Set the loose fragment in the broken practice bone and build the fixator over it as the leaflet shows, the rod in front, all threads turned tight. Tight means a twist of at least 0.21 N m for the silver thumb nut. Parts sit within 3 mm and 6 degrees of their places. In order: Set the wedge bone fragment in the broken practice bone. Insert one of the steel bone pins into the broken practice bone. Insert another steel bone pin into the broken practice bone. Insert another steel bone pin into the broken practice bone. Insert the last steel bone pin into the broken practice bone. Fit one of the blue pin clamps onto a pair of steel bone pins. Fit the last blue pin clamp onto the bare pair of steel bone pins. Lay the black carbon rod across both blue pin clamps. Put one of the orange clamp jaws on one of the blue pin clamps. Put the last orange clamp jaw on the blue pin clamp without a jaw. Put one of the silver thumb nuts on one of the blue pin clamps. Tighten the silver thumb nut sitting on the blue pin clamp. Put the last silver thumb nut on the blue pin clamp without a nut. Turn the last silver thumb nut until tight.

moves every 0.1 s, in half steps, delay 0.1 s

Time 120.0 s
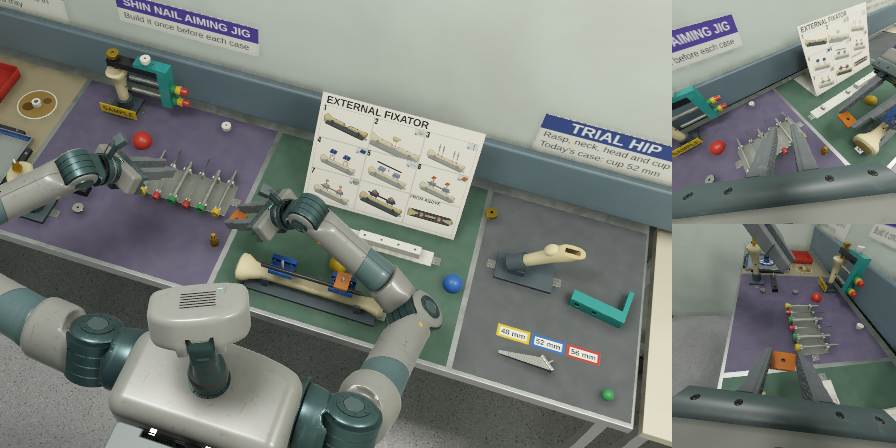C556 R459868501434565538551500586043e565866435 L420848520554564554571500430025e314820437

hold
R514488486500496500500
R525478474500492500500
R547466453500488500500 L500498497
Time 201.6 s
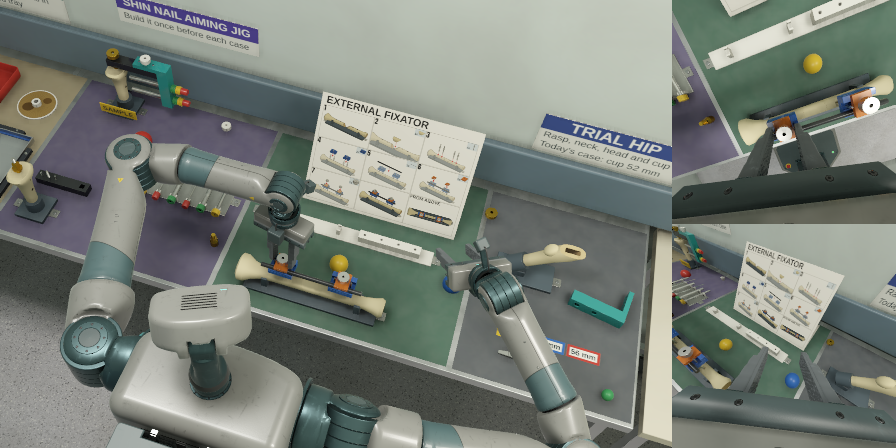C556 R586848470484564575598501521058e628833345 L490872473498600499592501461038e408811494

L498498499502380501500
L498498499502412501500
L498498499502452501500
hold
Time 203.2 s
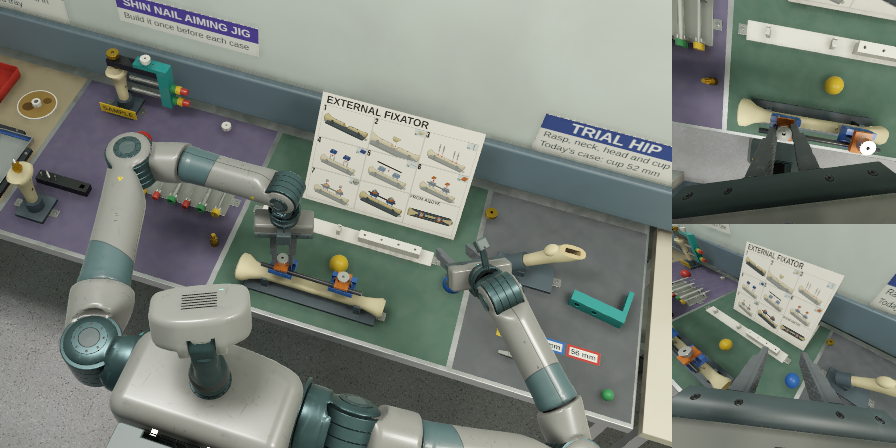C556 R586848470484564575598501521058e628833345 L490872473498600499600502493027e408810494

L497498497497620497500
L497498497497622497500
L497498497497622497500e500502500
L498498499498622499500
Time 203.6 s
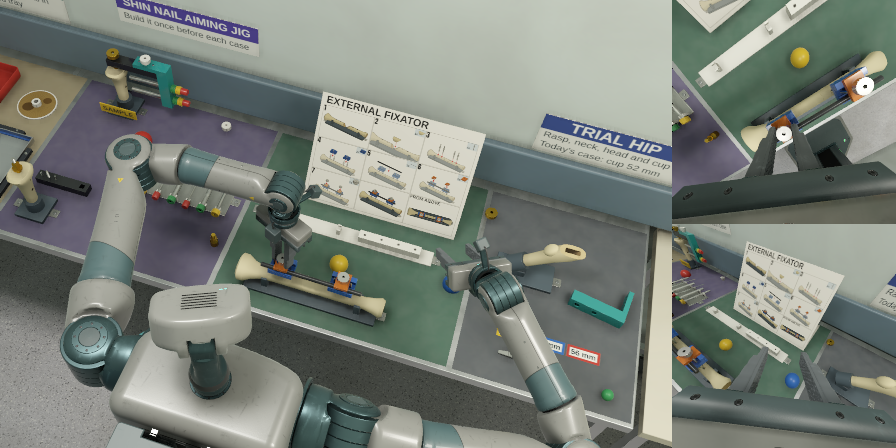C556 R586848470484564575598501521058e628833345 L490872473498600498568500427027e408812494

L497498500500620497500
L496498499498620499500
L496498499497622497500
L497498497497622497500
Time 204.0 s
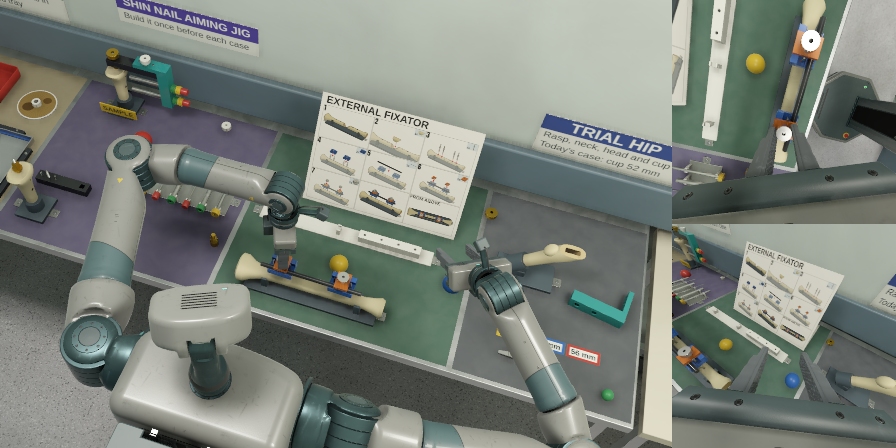C556 R586848470484564575598501521058e628833345 L490872473499600499501499400027e408812494

L497498497498622499500
L497498497498622499500
L498498499498622499500
L498500499497620500500
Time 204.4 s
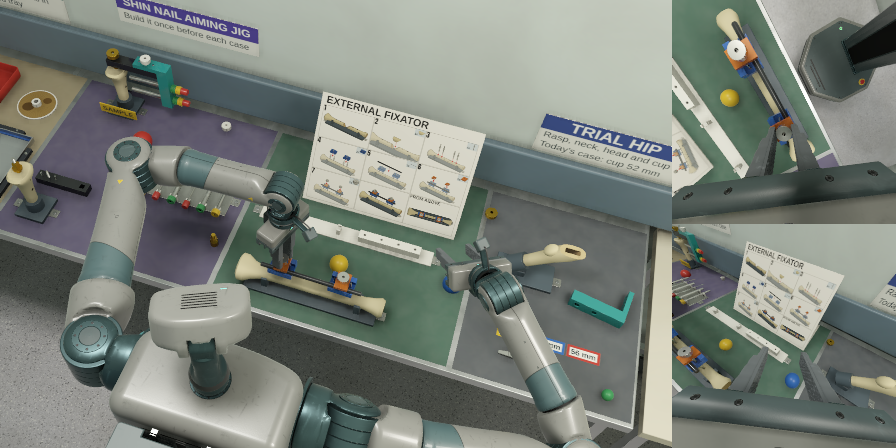C556 R586848470484564575598501521058e628833345 L490872473499600499432498426027e408814494

L496500499498620499500
L497498497498622499500
L497498497498622499500e506500499
L497498497498622499500
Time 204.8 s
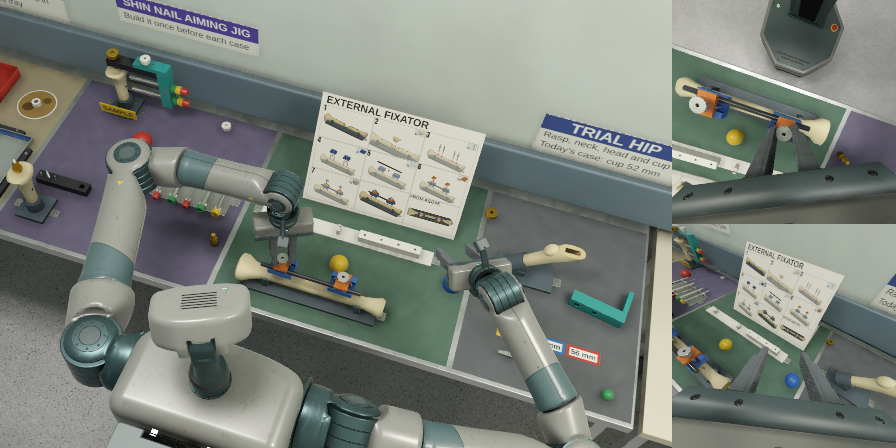C556 R586848470484564575598501521058e628833345 L490872473499600498400499492027e408815494

L497498500500620500500
L496500499500606500500
L497498497500590500500
L497498497500576500500
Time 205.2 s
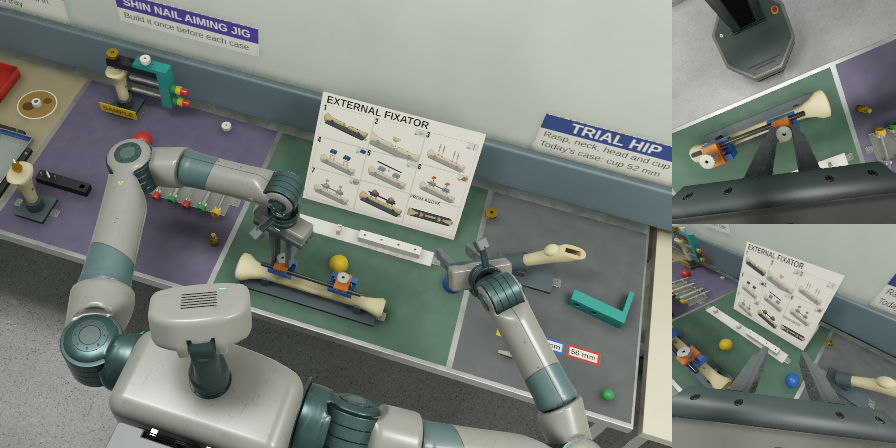C556 R586848470484564575598501521058e628832345 L490872473499600499418500557027e408816494

L498498499498572499500
L498498499498570499500
L498498499498568499500
L498498499500552500500
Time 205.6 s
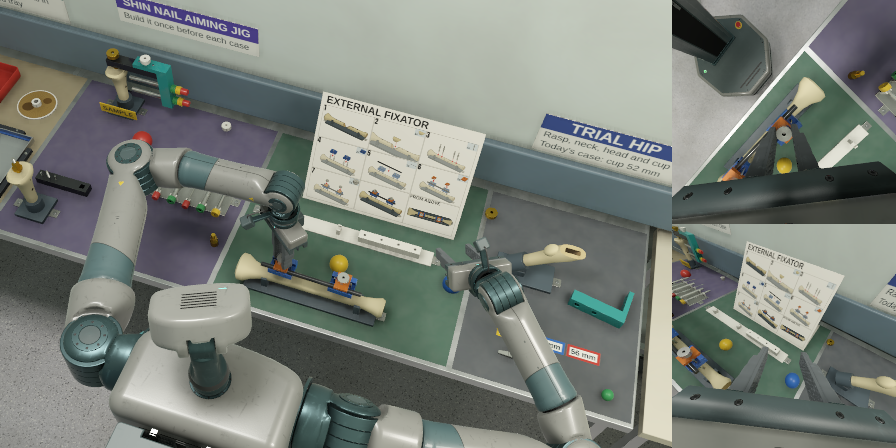C556 R586848470484564575598501521058e628832345 L490872473499600498449501586027e409816494

hold
hold
hold
hold
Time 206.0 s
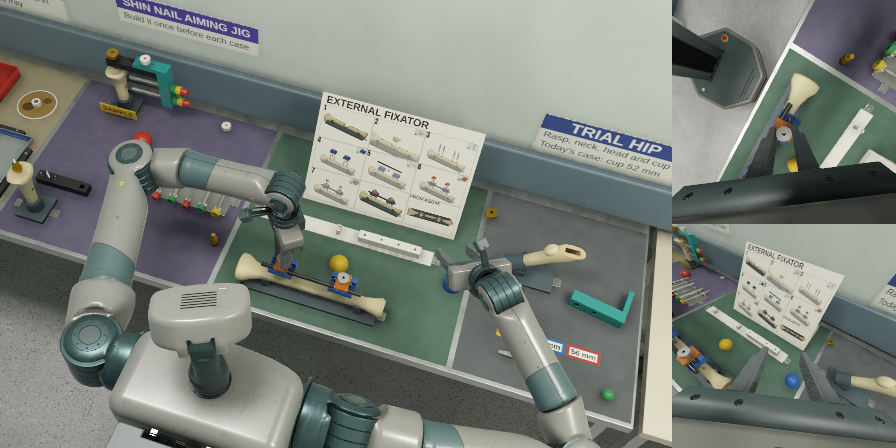C556 R586848470484564575598501521058e628832345 L490872473498600498464501593027e409816494

L496498499500522500500
L496498499498538499500
L497498497498536499500
hold
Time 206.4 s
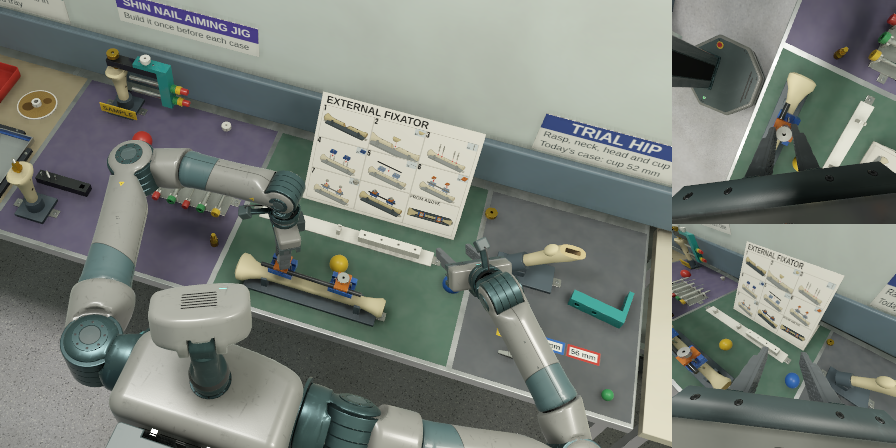C556 R586848470484564575598501521058e628832345 L490872473498600498477501597027e409816494

hold
hold
L498498499500502500515
hold
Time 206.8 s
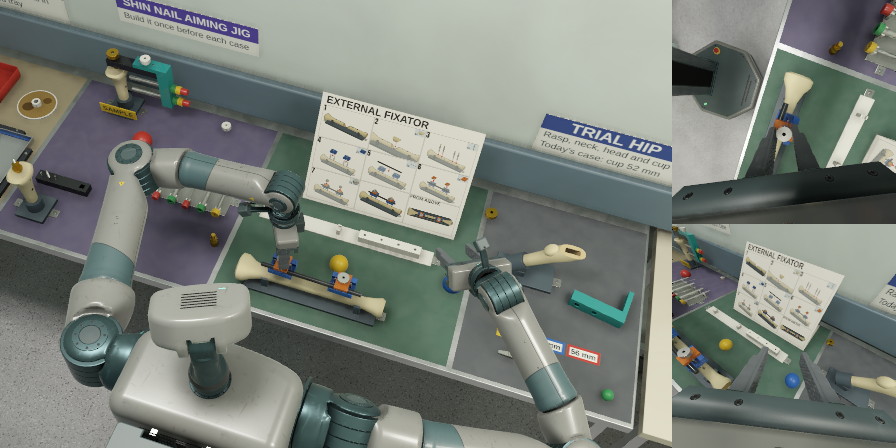C556 R586848470484564575598501521058e628832345 L490872473498600498481501598029e409817494

hold
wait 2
L497488497
L495474496
L486454488
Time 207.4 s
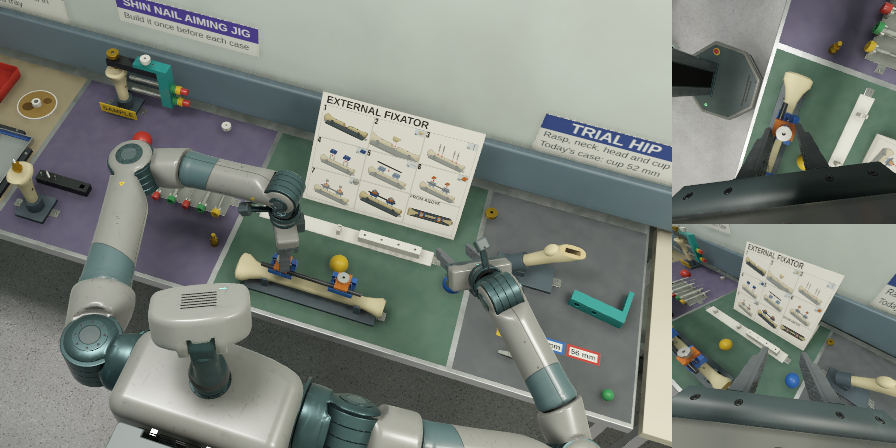C556 R586848470484564575598501521058e628832345 L490872473498600498482502598042e409816494

L474440478
L451436459e464450499
L429440441e447430495
L414446426e437428492
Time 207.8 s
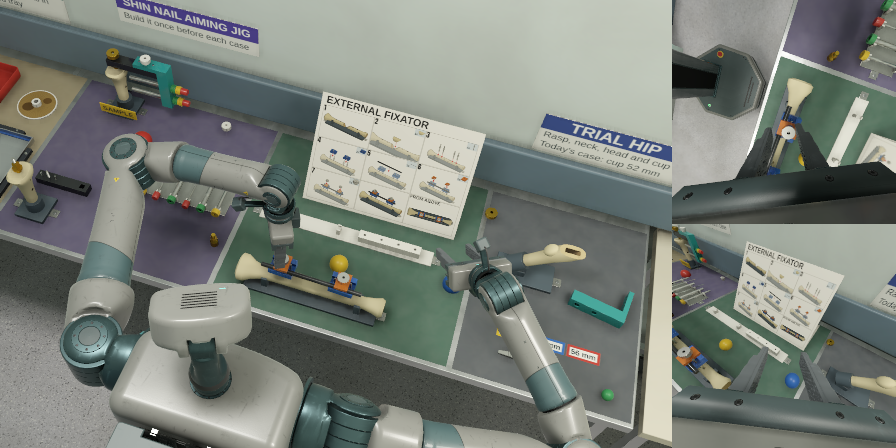C556 R586848470484564575598501521058e628832345 L486863470498600498482501598042e406810494

L407450418500500500500e436438489
L404454415e438452487
L406456419
L420462431
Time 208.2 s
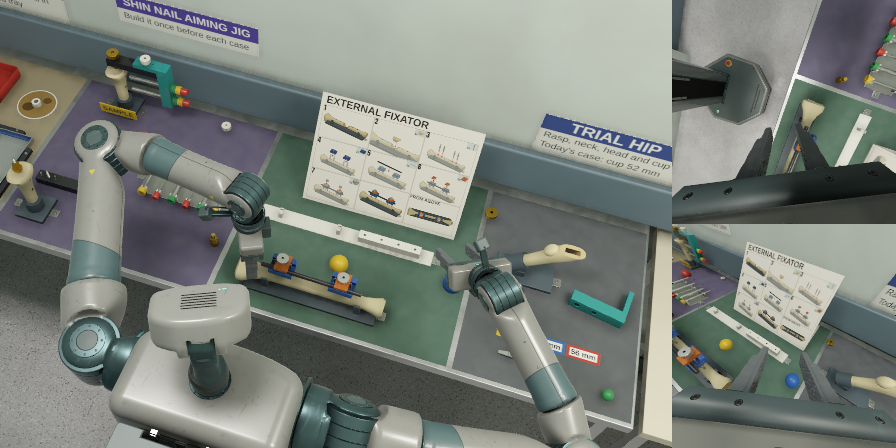C556 R586848470484564575598501521058e628832345 L470854457499600499482500598042e395798492

L437470445
L461482465
hold
hold
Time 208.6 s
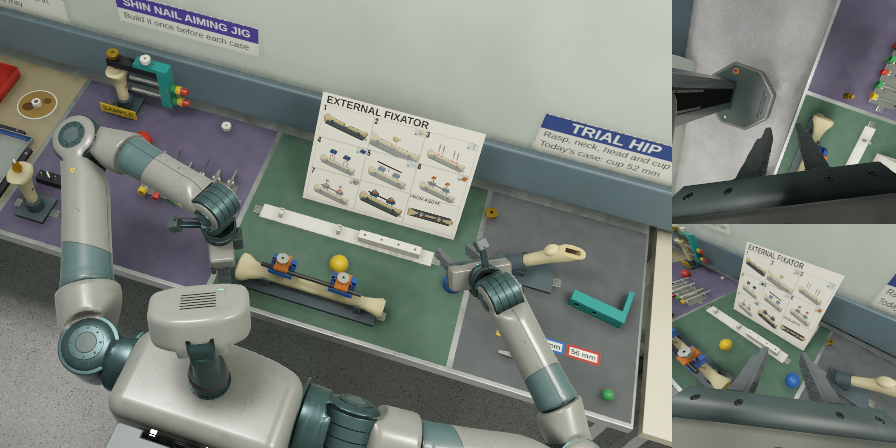C556 R586848470484564575598501521058e628833345 L459849447499600499482501598042e388793490

hold
hold
hold
hold
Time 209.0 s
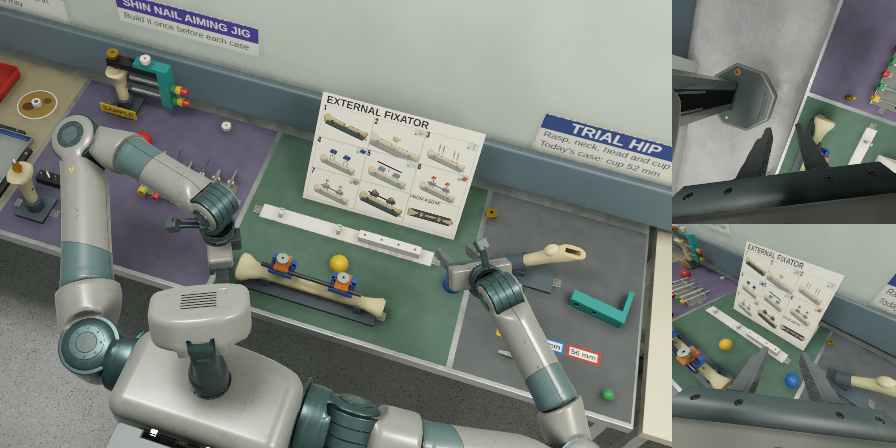C556 R586848470484564575598501521058e628833345 L458848446498600499482501598042e387793490

hold
hold
hold
hold
